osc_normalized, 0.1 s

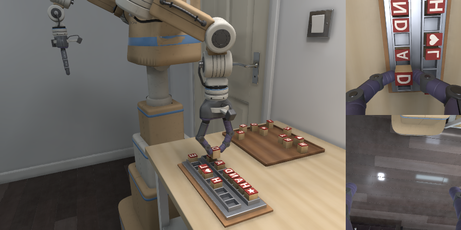R 388 -129 251, 0 0 -100, 0 100 0, 126, tips 0 -74 146, 0 74 147. L 58 569 77, 0 0 -100, 100 -8 0, 19, tips 0 18 145, 0 -17 146. Base. Camera 411 1083 395, -38 -86 -33, -91 42 -5

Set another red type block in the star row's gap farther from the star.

[-0.001, -0.002, 0.001, 0.000, 0.000, 0.000, -1.00, 0.000, 0.000, 0.000, 0.000, 0.000, 0.000, 0.000, -0.001, -0.034, 0.000, 0.000, 0.000, 0.94, 0.000, 0.000, 0.000, 0.000, 0.000, 0.000, 0.000, 0.000, 0.000]
